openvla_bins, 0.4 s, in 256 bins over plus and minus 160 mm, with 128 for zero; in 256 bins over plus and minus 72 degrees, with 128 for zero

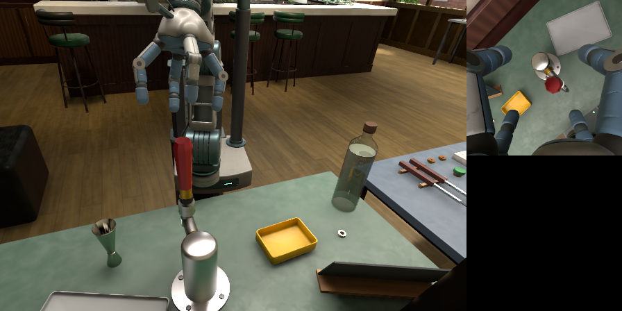R -97 -106 526, -4 100 3, -40 -4 92, 117, tips 0 -67 158, 69 0 158, 0 69 158, -69 0 158. Base. Camera 1556, 4 -84 -55

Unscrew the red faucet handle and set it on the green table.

126 152 137 140 132 129 131 128 140 128 117 128 128 128 117 128 139 128 128 128 128 128
